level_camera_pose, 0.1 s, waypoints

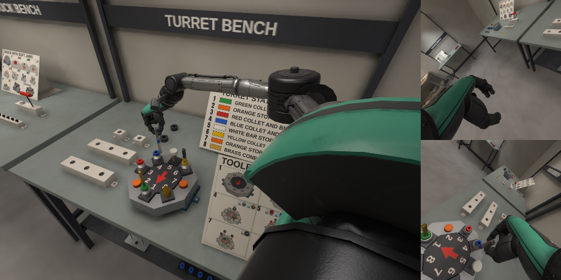R -195 436 601, 0 100 -1, -93 1 37, 1, tips 15 35 124, 16 56 125, 6 45 63, -10 42 56, -22 41 51. L -607 230 -120, 0 100 -1, 79 -1 -62, 43, tips 15 -17 125, 24 -76 125, 6 -76 125, -10 -41 66, -22 -39 59. Base. Head -51 38. Camera 678, 0 62 79, 100 0 0
R451609400500600499407501537001t500500500i500500500m500500500r500500500l500500500 L348558220500600499579499438043t500500500i500500500m500500500r500500500l500500500 B500500500 E500500

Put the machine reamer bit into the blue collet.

R445610408500600500409500541000t501512496i502489496l501499500 L348558220501600500579499438044t500501500l501500500
